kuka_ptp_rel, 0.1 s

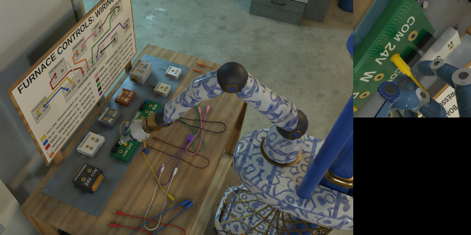R joints -26 41 -9 105 2 -8 6, 662 197 905, 67 16 -72, 70 19 69, 28, tips 0 28 103, 17 7 146, -17 7 146. Torso joints 538. Base. Camera 126 877 2071, 26 -58 -77, -91 -41 1

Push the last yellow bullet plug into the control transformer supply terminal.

GRIP(23.3)
SET_thumb({thumb_x 0.0, thumb_y -0.1, thumb_z -1.0})
SET_index({index_x -1.1, index_y 0.8, index_z 0.5})
